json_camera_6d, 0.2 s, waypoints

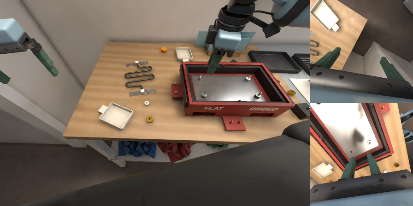R 184 -121 405, 1 56 83, -28 80 -54, 33. L -336 -77 333, -1 57 82, -97 19 -14, 110. Base. Head -14 55. Camera 422, 0 -57 -82
{"right": {"position": [0.184, -0.121, 0.405], "rotation": [0.960, 0.228, -0.164, -0.280, 0.795, -0.538], "gripper": 0.033}, "left": {"position": [-0.336, -0.077, 0.333], "rotation": [0.237, 0.798, -0.555, -0.971, 0.190, -0.142], "gripper": 0.110}, "base": [0.000, 0.000, 0.000], "head": [-0.237, 0.962]}

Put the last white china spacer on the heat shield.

{"right": {"position": [0.132, -0.110, 0.409], "rotation": [0.975, 0.184, -0.124, -0.222, 0.804, -0.552], "gripper": 0.033}, "left": {"position": [-0.336, -0.077, 0.333], "rotation": [0.237, 0.798, -0.555, -0.971, 0.190, -0.141], "gripper": 0.110}, "base": [0.000, 0.000, 0.000], "head": [-0.237, 0.961]}
